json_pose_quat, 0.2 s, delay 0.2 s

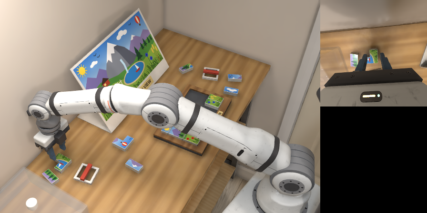R 710 329 48, 0 0 -100, 18 -98 0, 39. Base. Camera -88 724 1136, 45 -52 -73, -75 -66 0
{"arm": {"position": [0.710, 0.329, 0.048], "rotation": [0.000, -0.996, -0.089, 0.002], "gripper": 0.039}, "base": [0.000, 0.000, 0.000]}

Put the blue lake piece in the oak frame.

{"arm": {"position": [0.711, 0.329, 0.041], "rotation": [0.001, -0.997, -0.083, 0.001]}}
